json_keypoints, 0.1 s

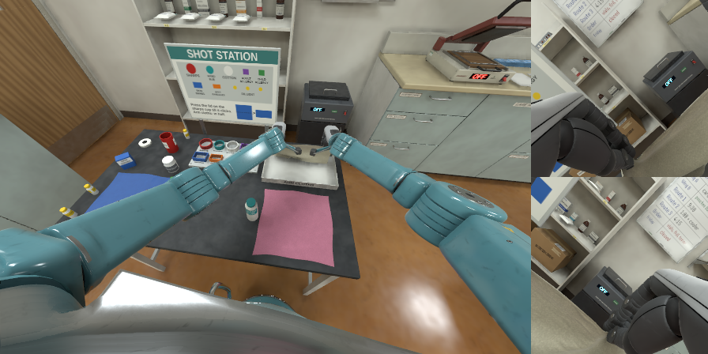R 734 -98 118, 40 3 -92, 91 8 40, 0, tips 13 42 122, 22 47 125, 4 54 123. L 717 89 118, 40 3 -92, -91 -8 -40, 0, tips 12 -40 125, 20 -45 124, 4 -48 126. Base. Camera 125 16 608, 61 14 -78, 22 -98 0
{"right": {"points": [686.6, -101.0, 228.1, 725.4, -98.8, 114.1, 743.6, -97.2, 122.1], "thumb": [12.7, 42.3, 122.4], "index": [21.8, 47.1, 124.6], "middle": [3.9, 54.3, 123.1]}, "left": {"points": [669.4, 84.7, 227.7, 707.8, 87.8, 113.7, 726.1, 89.5, 121.6], "thumb": [12.0, -40.1, 125.0], "index": [20.5, -45.4, 123.8], "middle": [4.2, -48.0, 125.9]}, "base": [0.0, 0.0, 0.000]}

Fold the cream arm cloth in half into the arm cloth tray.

{"right": {"points": [674.7, -102.9, 222.0, 709.4, -100.5, 106.7, 728.0, -99.0, 114.1], "thumb": [19.2, 70.6, 107.6], "index": [17.9, 25.0, 112.7], "middle": [4.7, 49.5, 120.2]}, "left": {"points": [658.2, 83.2, 221.4, 692.4, 86.4, 106.0, 711.0, 88.1, 113.3], "thumb": [20.0, -77.8, 104.9], "index": [18.9, -27.6, 113.9], "middle": [5.8, -34.6, 117.7]}, "base": [0.0, 0.1, 0.000]}
